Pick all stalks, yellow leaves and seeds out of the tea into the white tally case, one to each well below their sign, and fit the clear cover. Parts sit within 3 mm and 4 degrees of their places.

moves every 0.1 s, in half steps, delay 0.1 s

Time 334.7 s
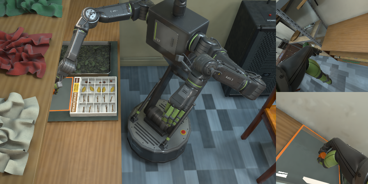C550 R402786485499600500400499505013t515531624i521557625m505561625r487554621l472556609e446709554 L544711405500600500573500569096t515512623i521394624m504394625r487393622l472396602e626704434

R587498514e499476512
R587498514e500480509
R587500516e502482504
R587500516
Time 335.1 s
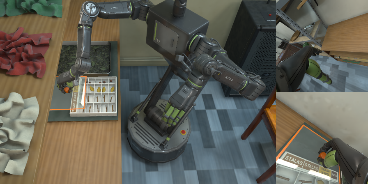C550 R421786488499600500400499505013t515531624i521557625m505561625r487554621l472556609e446704557 L545711405500600500573500569096t515512623i521394624m504394625r487393622l472396602e626704434

R587498514
R588498513499500498500
R587496514
R587498514
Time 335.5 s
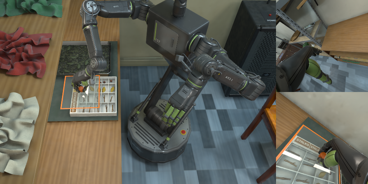C550 R440786491499600500400499505013t515531624i521557625m505561625r487554621l472556609e447702555 L545711405500600500573500569096t515512623i521394624m504394625r487393622l472396602e626704434

R579502513
R570508511
R551510509
R532508507
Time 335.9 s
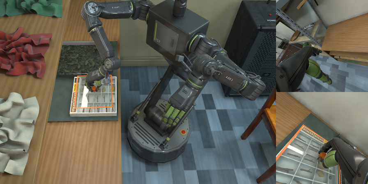C550 R455788493500600500400500505013t515531624i521557625m505561625r487554621l472556609e449702551 L545711405500600500573500569096t515512623i521394624m504394625r487393622l472396602e625704434

hold
R502498504
hold
hold
hold
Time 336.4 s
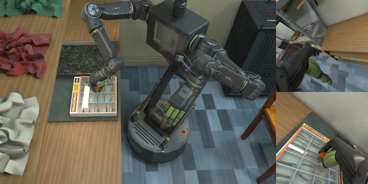C550 R456788493500600500400500505013t515531624i521557625m505561625r487554621l472556609e449703550 L544711405500600500573500569096t515512623i521394624m504394625r487393622l472396602e625704434

R501498502
R501500502
hold
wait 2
R501500502502502499500
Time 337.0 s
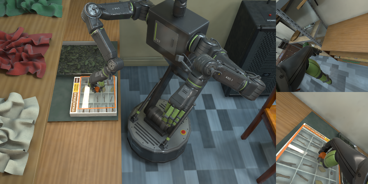C550 R456789493500600500400500505013t515531624i521557625m505561625r487554621l472556609e449703550 L544711405500600500573500569096t515512623i521394624m504394625r487393622l472396602e625704434

R502504499504502500500
R503506496507502501500
R503506496508504503500
R502506499508504503500
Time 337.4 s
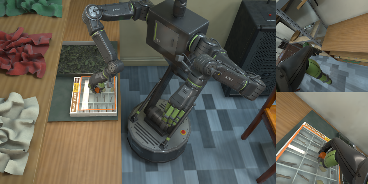C550 R457791492499600505400499507013t515531624i521557625m505561625r487554621l472556609e451704546 L544711405500600500573500569096t515512623i521394624m504394625r487393622l472396602e625704434

R501506502
R501504502
R501506502
R499508503
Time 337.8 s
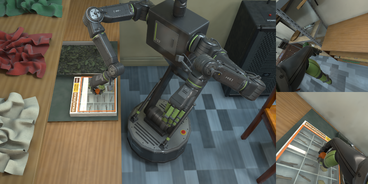C550 R457793492499600507400498508013t515531624i521557625m505561625r487554621l472556609e451706545 L545711405500600500573500569096t515512623i521394624m504394625r487393622l472396602e625704434

R499508503
R501506502t502509498m500495498
R501506502
R501496502
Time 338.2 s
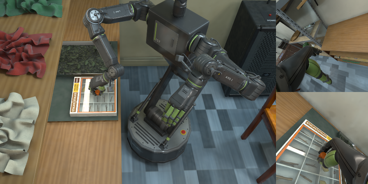C550 R457794492499600507400498508013t515531624i521557625m504561625r487554621l472556609e451707544 L545711405500600500573500569096t515512623i521394624m504394625r487393622l472396602e625704434

R500496504
hold
hold
hold
hold
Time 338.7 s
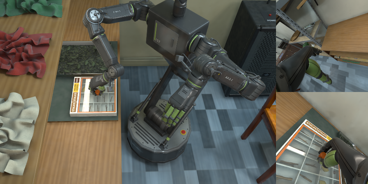C550 R457794492499600507400498508013t516531624i521558625m504561625r487554621l472556609e451707544 L545711405500600500573500569096t515512623i521394624m504394625r487393622l472396602e625704434

R501498502t502507498i499495498
Rt501503499i500498499m500498499
Rt500499500i500501500m500501500
Rt500497500i500502500m500503500r500503500l500503500
Rt500495500i500504500m500505500r500505500l500505500
Rt500487500i500516499m500511499r500516500l500519500
Rt500485500i500518500m500513500r500515500l500516500
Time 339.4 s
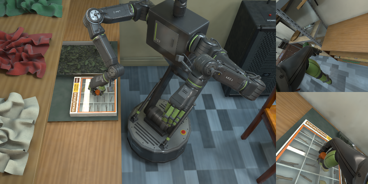C550 R457794492499600507400498508032t515522624i521568625m504570625r487565621l472569610e451707544 L545711405500600500573500569096t515512623i521394624m504394625r487393622l472396602e625704434

Rt500489500i500513500m500509500
Rt500496500i500504500r500509500l501507499
Rt500501500
hold
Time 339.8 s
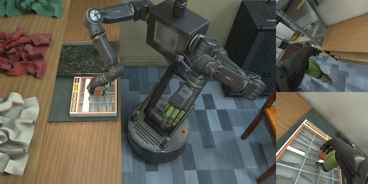C550 R457794492499600507400498508046t515515624i521576625m504576625r487575621l473578609e451707544 L545711405500600500573500569096t515512623i521394624m504394625r487393622l472396602e625704434

Rt500503500
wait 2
R499492503t499492501i500509500m500509500r500509500l500508500
R500484504t499476500i500521500m500521500r500519501l499519497
R500472504t500473499i500527499m500525500r500523501l499523493
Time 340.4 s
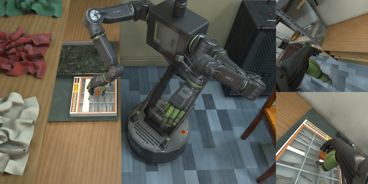C550 R457793492499600507400498508063t515508625i521586625m504586626r487586622l472589609e451706545 L544711405500600500573500569096t515512623i521394624m504394625r487393622l472396602e625704434

R500462504t500479498m500520500r500517500
R499454507500498500500r500510499
R496450511500494500500i500503500r500507499
R493450517497490499500
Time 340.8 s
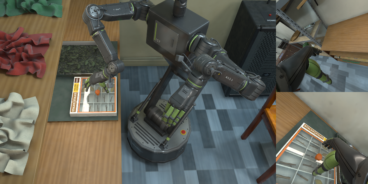C550 R456784493498600507400498506096t515488623i522605624m504606626r487605622l472604602e451700548 L545711405500600500573500569096t515512623i521394624m504394625r487393622l472396602e625704434

R490450525497486499500m500501500r500502500
R486448531497482499500
R484448532495480498500
R484448532495480498500
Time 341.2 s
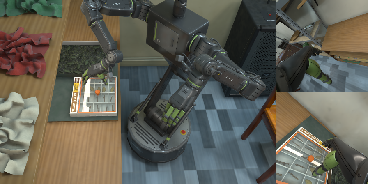C550 R454774497499600504400499495096t515487623i522606624m504606626r487607622l472604602e447693561 L544711405500600500573500569096t515512623i521394624m504394625r487393622l472396602e625704434

R484450532497482499500
R485454529497482499500
R486458527497484499500
R490468520497490499500
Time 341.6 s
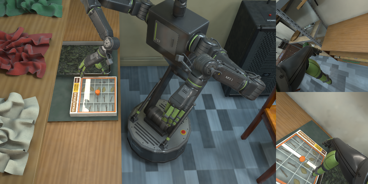C550 R450763504499600501402499480096t515487623i522606624m504606626r487607622l472604602e446688575 L545711405500600500573500569096t515512623i521394624m504394625r487393622l472396602e625704434

R493480514497494499500
R497490508
R500496504500498500500
hold
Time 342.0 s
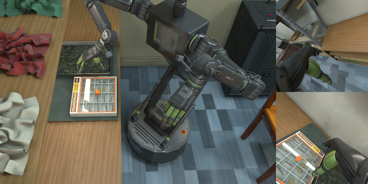C550 R449760505499600500403499477096t515487623i522606624m504606626r487607622l472604602e445688579 L544711405500600500573500569096t515512623i521394624m504394625r487393622l472396602e625704434

hold
hold
hold
hold
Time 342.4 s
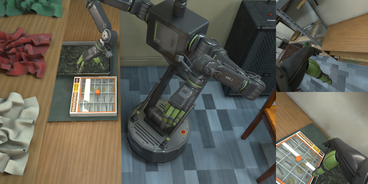C550 R449760505499600500403499477096t515487623i522606624m504606626r487607622l472604602e445688579 L544711405500600500573500569096t515512623i521394624m504394625r487393622l472396602e625704434

hold
hold
hold
hold
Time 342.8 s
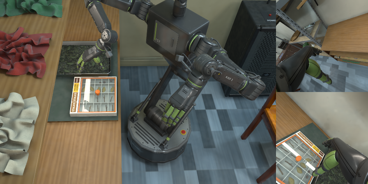C550 R449760505499600500403499477096t515487623i522606624m504606626r487607622l472604602e445688579 L544711405500600500573500569096t515512623i521394624m504394625r487393622l472396602e625704434

hold
hold
hold
hold
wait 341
done
